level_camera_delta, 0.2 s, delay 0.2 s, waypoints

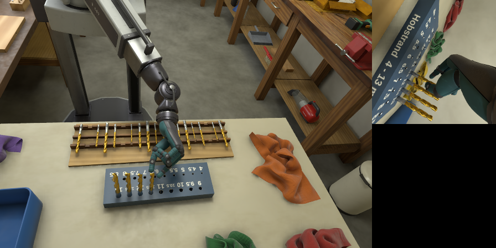R 2 562 303, -53 34 -78, 84 8 -54, 0, tips 22 34 122, 22 62 123, 6 29 74, -9 26 81, -17 28 71. Base. Camera 1468, 11 75 65, 99 -15 0

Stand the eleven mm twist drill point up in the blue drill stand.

R490500540536490493501t501500500i500499500m500500500r500500500l500500500 B499501500
